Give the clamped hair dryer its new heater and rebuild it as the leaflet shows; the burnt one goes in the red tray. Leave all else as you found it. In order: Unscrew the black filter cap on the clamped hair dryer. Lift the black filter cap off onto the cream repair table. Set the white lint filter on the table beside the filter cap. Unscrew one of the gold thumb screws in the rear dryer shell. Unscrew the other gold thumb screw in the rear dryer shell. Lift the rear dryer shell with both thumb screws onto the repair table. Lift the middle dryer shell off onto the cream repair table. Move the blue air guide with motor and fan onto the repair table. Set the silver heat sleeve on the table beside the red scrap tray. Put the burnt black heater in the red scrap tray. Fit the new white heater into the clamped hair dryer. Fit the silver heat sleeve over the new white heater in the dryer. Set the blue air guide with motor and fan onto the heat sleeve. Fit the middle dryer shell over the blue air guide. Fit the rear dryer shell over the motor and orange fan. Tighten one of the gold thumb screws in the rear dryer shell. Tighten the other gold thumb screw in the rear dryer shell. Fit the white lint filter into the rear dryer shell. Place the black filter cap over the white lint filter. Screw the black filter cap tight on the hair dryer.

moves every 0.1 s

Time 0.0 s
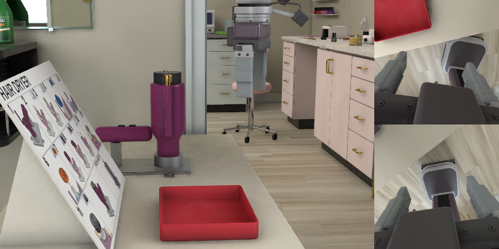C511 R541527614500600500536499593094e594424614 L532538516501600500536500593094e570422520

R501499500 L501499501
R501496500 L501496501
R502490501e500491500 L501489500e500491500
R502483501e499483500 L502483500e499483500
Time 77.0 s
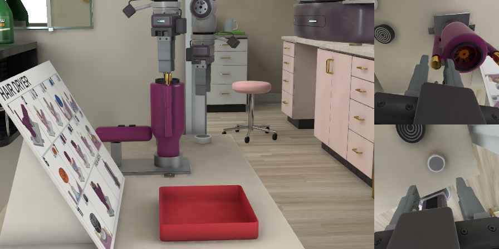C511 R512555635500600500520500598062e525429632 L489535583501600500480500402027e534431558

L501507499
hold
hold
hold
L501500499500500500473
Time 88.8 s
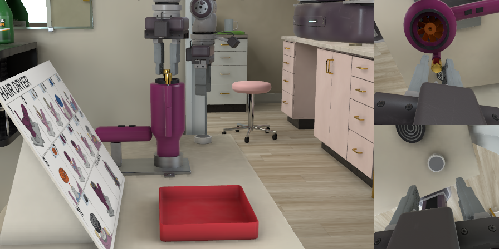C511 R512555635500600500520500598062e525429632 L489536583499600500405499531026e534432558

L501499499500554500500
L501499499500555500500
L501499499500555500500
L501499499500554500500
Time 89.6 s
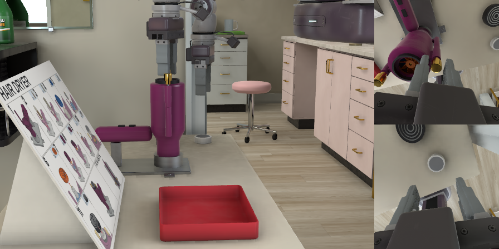C511 R512555635500600500520500598062e525429632 L489536583500600500550500587026e534432558

L501499499500554500500
L501499499500554500500
L501499499500554500500
L501499499500554501500
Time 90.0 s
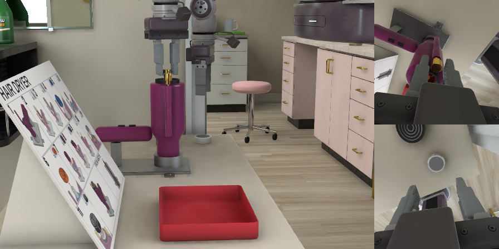C511 R512555635500600500520500598062e525429632 L489536583501600500598499522026e534432558

L501499499500555501500
L501499499500554500500
L501499499500554500500
L501499499500555500500
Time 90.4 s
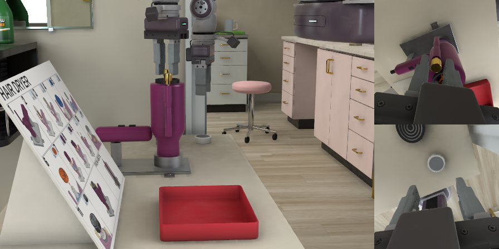C511 R512555635500600500520500598062e525429632 L489536583501600500581500442026e534432558

L501499500500551500500
L501499500500531501500
L501499499500510501500
hold
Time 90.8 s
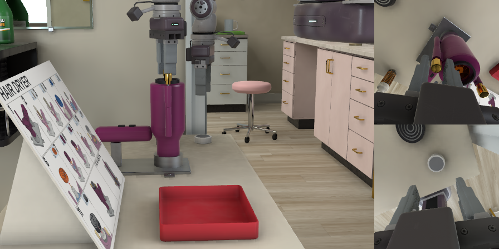C511 R512555635500600500520500598062e525429632 L489536583500600500544500410026e534432558

hold
L501499499500500500474
hold
hold
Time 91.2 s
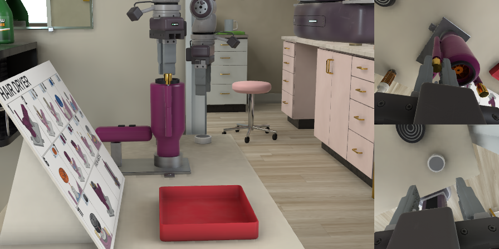C511 R512555635500600500520500598062e525429632 L489536583500600500544500410016e534432558

hold
L501499499500487500500
L501499499500465500500
L501499499500450500500
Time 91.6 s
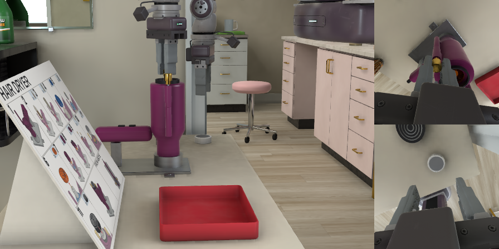C511 R512555635500600500520500598062e525429632 L489536583500600500566500424016e534432558

L501499499500447500500
L501499499501446500500
L501499499501446500500
L501499499500446500500
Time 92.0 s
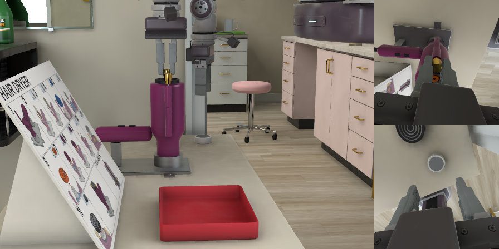C511 R512555635500600500520500598062e525429632 L489536583500600500600500507016e534432558

L501499499500445500500
L501499499500445500500
L501499499500445500500
L501499499501446500500
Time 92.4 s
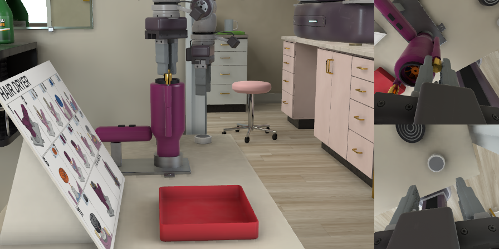C511 R512555635500600500520500598062e525429632 L489536583500600500569500572016e534432558

L501499499501446500500
L501499499500445500500
L501499499500445500500
L501499499501446500500
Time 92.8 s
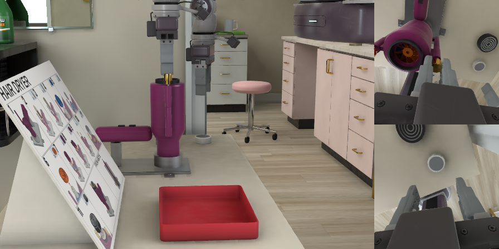C511 R512555635500600500520500598062e525429632 L489536583500600500482500598016e534432558

L501499499501446500500
L501499499501446500500
L501499499501445500500
L501499499500445500500
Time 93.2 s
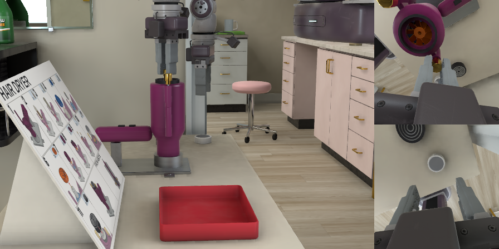C511 R512555635500600500520500598062e525429632 L489536583500600500415500553016e534432558

L501499499500445500500
L501499499500446500500
L501499499500445500500
L501499499500445500500
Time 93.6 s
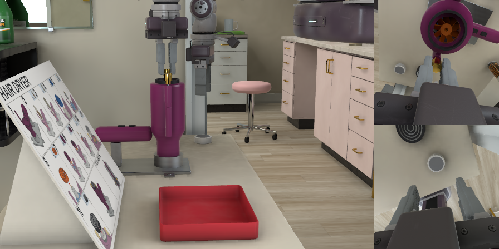C511 R512555635500600500520500598062e525429632 L489536583500600500404500472016e534432558

L501499499500445500500
L501499499500457501500
L501499499500481501500
hold
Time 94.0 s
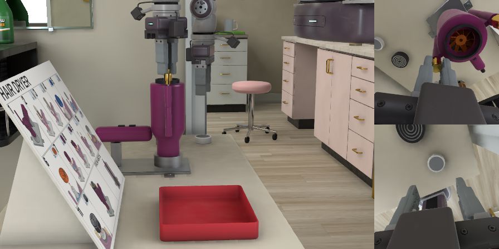C511 R512555635500600500520500598062e525429632 L489536583500600500428500430016e534432558

L501499499500500500500
hold
hold
L501499499500500500510
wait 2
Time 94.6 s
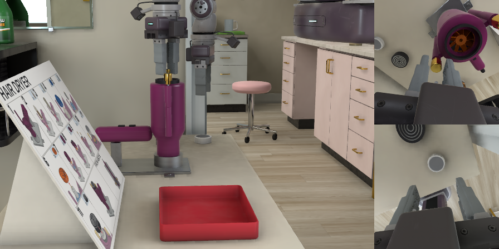C511 R512555635500600500520500598062e525429632 L489536583500600500428500430026e534432558

hold
L501499499500512500500
L501499499500535501500
L501499499500550501500
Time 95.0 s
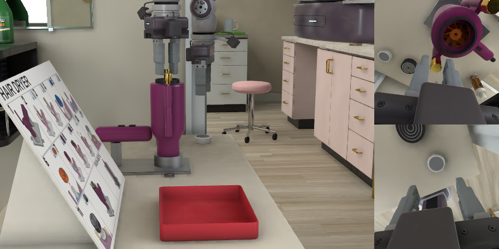C511 R512555635500600500520500598062e525429632 L488536583499600500409499459026e534432558

L502499499500554500500
L502500499500554500500
L501500499500554500500
L501499499500555500500
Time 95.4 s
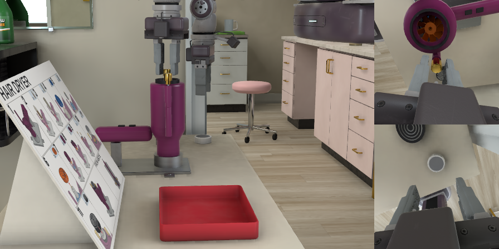C511 R512555635500600500520500598062e525429632 L489536583499600500408500540026e534432558

L501499499500555500500
L501499499500554500500
L501499499500554500500
L501499499500555500500
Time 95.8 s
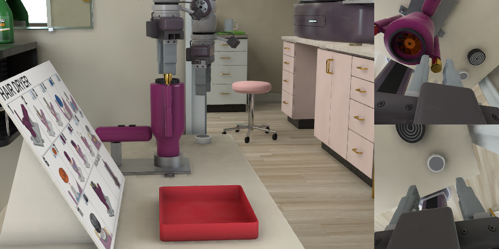C511 R512555635500600500520500598062e525429632 L489536583500600501469499595026e534432558

L501499499499554500500
L501499499499554500500
L502499499500554500500
L501499499500554500500
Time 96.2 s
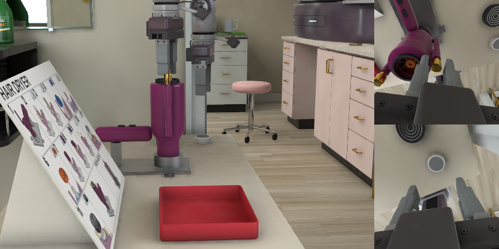C511 R512555635500600500520500598062e525429632 L489536583500600500550500587026e534432558

L501499499500554500500
L501499499500554500500
L501499499500555500500
L501499499500554501500
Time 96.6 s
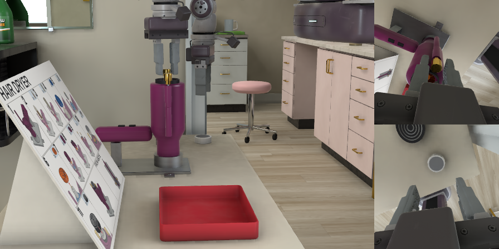C511 R512555635500600500520500598062e525429632 L489536583501600500598499521026e534432558

L501499499500554501500
L502499499500554500500
L501499499500554500500
L501499499500555500500
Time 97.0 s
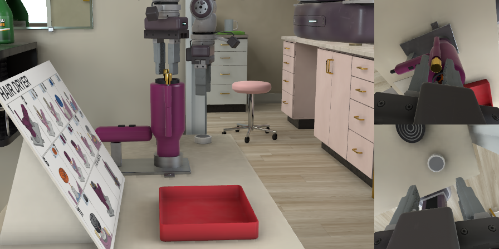C511 R512555635500600500520500598062e525429632 L489536583501600500582500442026e534432558

L501499499500555500500
L501499499500542501500
L501499499500520501500
L501499499500505500500
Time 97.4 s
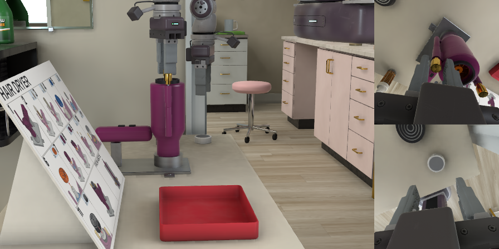C511 R512555635500600500520500598062e525429632 L489536583500600500544500410026e534432558

hold
hold
L501499499500499500474
hold
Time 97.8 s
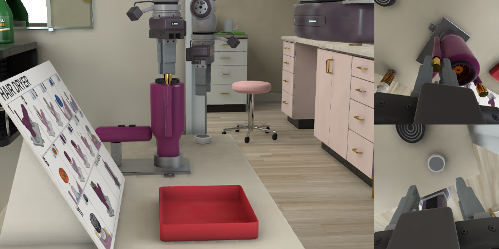C511 R512555635500600500520500598062e525429632 L488536583500600500545500411016e534432558

hold
hold
L502499499500488500500
L502499499500466500500
L501499499500450500500
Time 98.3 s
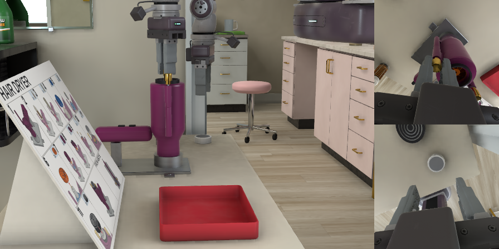C511 R512555635500600500520500598062e525429632 L488536583500600500565499424016e534432558

L501499499500446500500
L501499499500446500500
L501499499500445500500
L501499499500445500500
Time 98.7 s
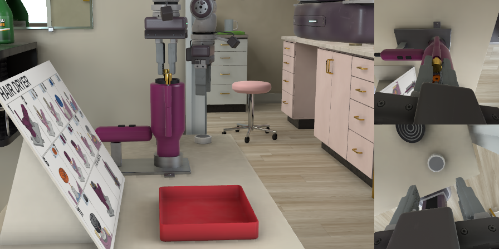C511 R512555635500600500520500598062e525429632 L489536583501600500600499498016e534432558

L501499499501446500500
L501499499501445500500
L501499499500446500500
L501499499500445500500
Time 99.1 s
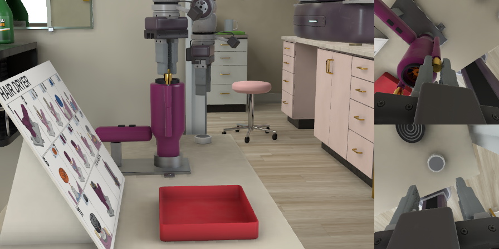C511 R512555635500600500520500598062e525429632 L489536583500600500576500565016e534432558

L501499499500445500500
L501499499500446500500
L501499499501445500500
L501499499501445500500
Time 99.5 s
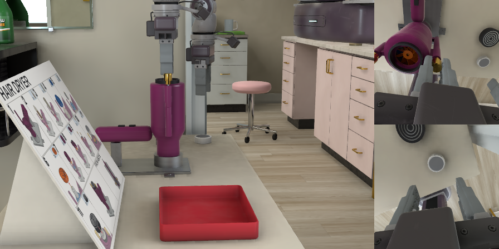C511 R512555635500600500520500598062e525429632 L489536583500600500493500600016e534432558

L501499499500445500500
L501499499500445500500
L501499499501445500500
L501499499500446500500
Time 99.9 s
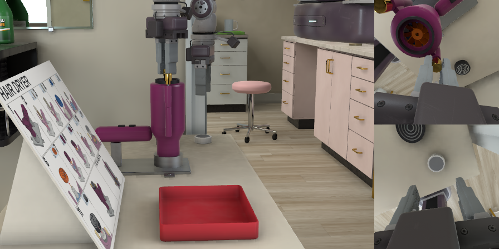C511 R512555635500600500520500598062e525429632 L489536583500600500421500561016e534432558

L501499498500446500500
L501499498500445501500
L501499498500445500500
L501499498500446500500
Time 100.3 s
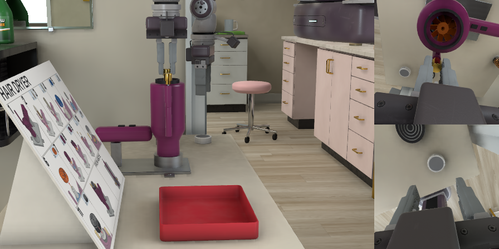C511 R512555635500600500520500598062e525429632 L489536583500600500401500483016e534432558

L501499498500445501500
L501499498500458500500
L501499498500480500500
hold
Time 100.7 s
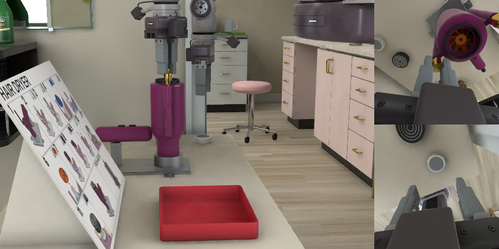C511 R512555635500600500520500598062e525429632 L488536583500600500428500431016e534432558

hold
L501499499500501500510
hold
hold
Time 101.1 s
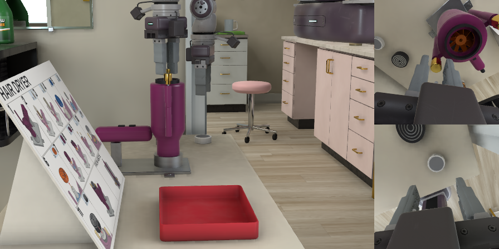C511 R512555635500600500520500598062e525429632 L488536583500600500428500430026e534432558

hold
L501499499500504501500
L501499499500522501500
L502499499500542500500
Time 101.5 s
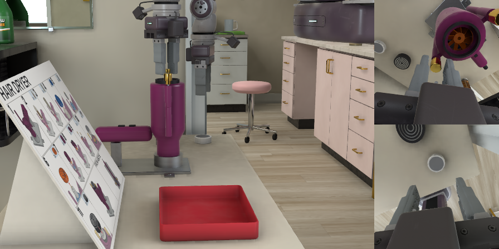C511 R512555635500600500520500598062e525429632 L488536583500600500424500436026e534432558

L502500499500551500500
L501500499500553500500
L501499499500552500500
L501499499500552500500
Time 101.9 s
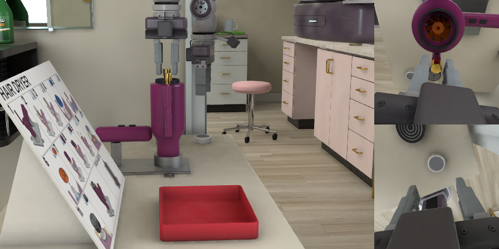C511 R512555635500600500520500598062e525429632 L489536583500600500400500507026e534432558

L501499499500552500500
L501499499500553500500
L501499499500553500500
L501499499500552500500
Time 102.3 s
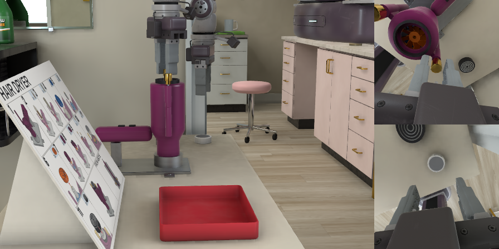C511 R512555635500600500520500598062e525429632 L489536583500600500444500583026e534432558

L501499499500552500500
L501499499500552501500
L501499499500553501500
L502499499500553500500
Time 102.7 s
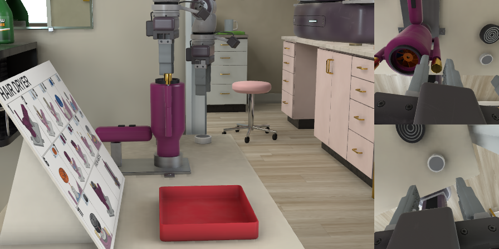C511 R512555635500600500520500598062e525429632 L488536583500600501511499599026e534432558

L502499499499553500500
L501499499499553500500
L501499499500552500500
L501499499500552500500
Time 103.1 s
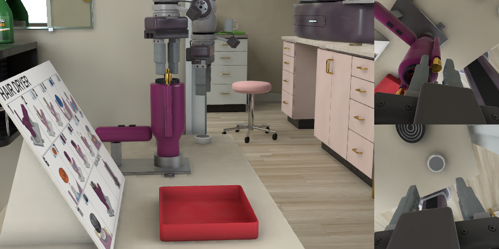C511 R512555635500600500520500598062e525429632 L489536583500600500585500553026e534432558

L501499499500553500500
L501499499500552500500
L501499499500553501500
L501499499500553501500
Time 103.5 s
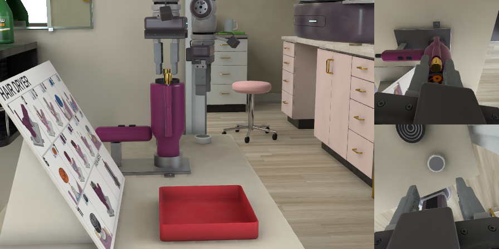C511 R512555635500600500520500598062e525429632 L489536583500600500597500475026e534432558

L501499499500552500500
L501499499500553500500
L501499499500553500500
L501499499500552500500
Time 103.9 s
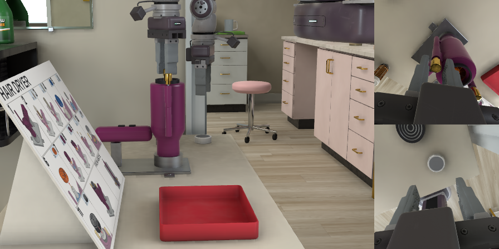C511 R512555635500600500520500598062e525429632 L489536583501600500548499412026e534432558

L501499499500552500500
L501499499500549501500
L501499499500531501500
hold
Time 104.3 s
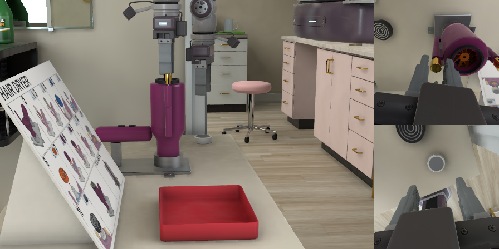C511 R512555635500600500520500598062e525429632 L489536583500600499485499401026e534432558

hold
hold
L501499499500500500474
hold
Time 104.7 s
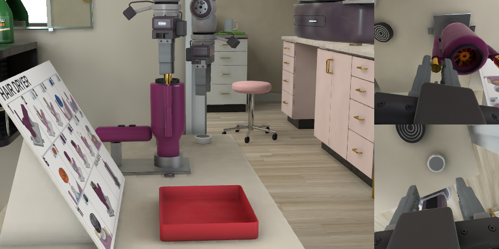C511 R512555635500600500520500598062e525429632 L489536583500600499483499401017e534432558

hold
hold
L501499499500488500500
L501499499500466500500
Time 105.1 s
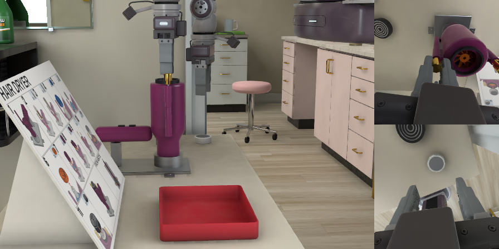C511 R512555635500600500520500598062e525429632 L489536583500600499498499400016e534432558

L501499499501452500500
L501499499501448500500
L501499499500447500500
L501499499500448500500
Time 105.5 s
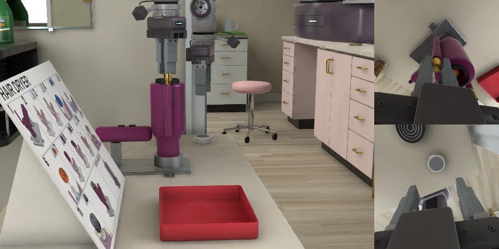C511 R512555635500600500520500598062e525429632 L489536583500600499563499422016e534432558

L501499499501448500500
L501499499501448500500
L501499499500447500500
L501499499500447500500
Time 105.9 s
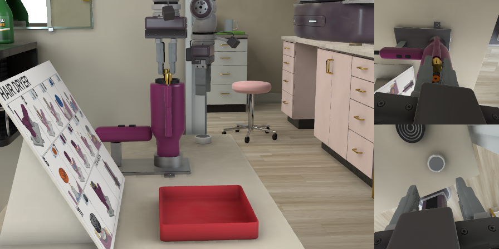C511 R512555635500600500520500598062e525429632 L489536583500600500600500501016e534432558

L501498499501447500500
L501498499501447500500
L501498499500447500500
L501498499500448500500
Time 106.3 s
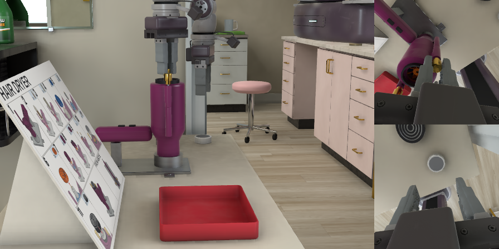C511 R512555635500600500520500598062e525429632 L489536583500600500569500573016e534432558

L501498499501448500500
L501498499501447500500
L501498499500447500500
L501498499500447500500
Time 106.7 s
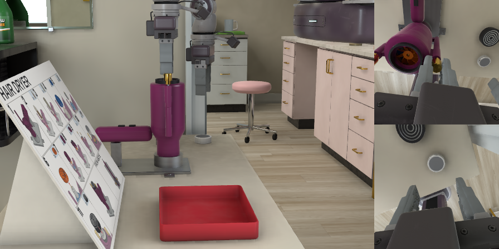C511 R512555635500600500520500598062e525429632 L489536583500600500495500600016e534432558

L501498499501448500500
L501498499501447500500
L501498499500447500500
L501498499500447500500
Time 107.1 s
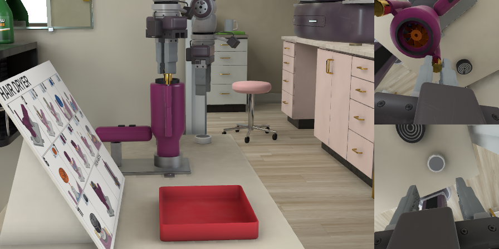C511 R512555635500600500520500598062e525429632 L489536583500600500424500565016e534432558

L501497499501448501500
L501497499501448501500
L501498499500448500500
L501499499500447500500
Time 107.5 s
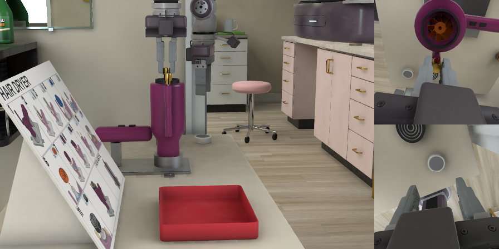C511 R512555635500600500520500598062e525429632 L488535583500600500400500500016e534432558

L501499499500448500500
L502499499500447500500
L502499499500460500500
L501499499500482500500
